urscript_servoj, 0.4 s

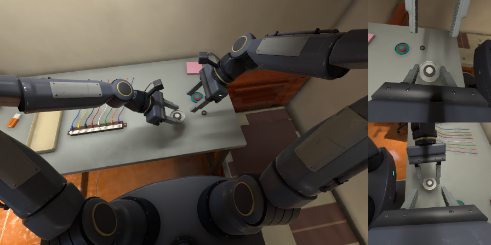R joints 6 14 10 113 20 53 -99, 391 -98 147, 0 62 -78, 100 -1 0, 61. L joints 16 41 40 117 2 23 -77, 391 -42 72, 0 -73 -69, -100 0 0, 55. Torso joints 417. Camera 38 -11 634, 49 -8 -87, -16 -99 0
servoj([0.1072, 0.2484, 0.1667, 1.9801, 0.3567, 0.9270, -1.7272]) # right
rq_move(114) # right
servoj([0.2849, 0.7186, 0.6948, 2.0361, 0.0294, 0.3932, -1.3473]) # left
rq_move(128) # left
set_torso([0.417])

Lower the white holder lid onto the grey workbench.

servoj([0.1892, 0.1721, 0.1255, 1.9021, 0.3389, 1.1137, -1.7877]) # right
rq_move(69) # right
servoj([0.2939, 0.8325, 0.6451, 2.0457, -0.0192, 0.2972, -1.3936]) # left
rq_move(153) # left
